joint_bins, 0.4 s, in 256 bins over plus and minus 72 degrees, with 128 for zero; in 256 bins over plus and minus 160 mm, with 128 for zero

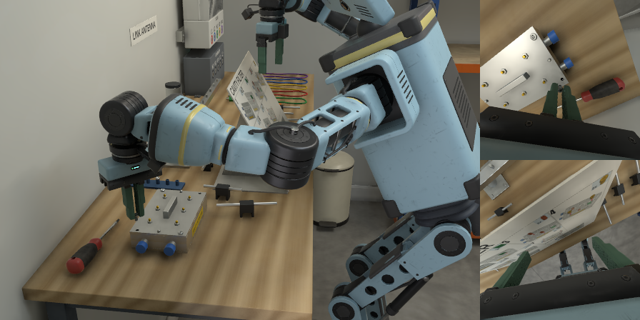R joints 143 4 -78 92 -64 101 -87, 379 52 1134, 0 0 -100, 0 -100 0, 110. L joints 90 84 -48 76 -96 102 -37, 423 654 962, 1 -1 -100, 48 88 -1, 9. Torso joints 389. Base. Camera -149 1353 1468, 40 -82 -41, -90 -43 -1

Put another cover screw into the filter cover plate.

128 128 128 128 128 128 128 255 126 128 127 127 128 126 128 1 128 128 128 128
